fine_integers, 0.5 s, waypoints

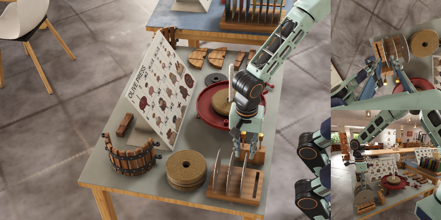R 391 366 198, 0 0 -100, 100 -1 0, 30. Base. Camera 307 1280 1274, 25 -68 -69, -96 -26 -9
39064,36563,19813,-22332,-22085,29,2981,0,0,0

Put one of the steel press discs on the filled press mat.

39064,36563,15813,-22253,-22016,-198,2980,-27,5,1
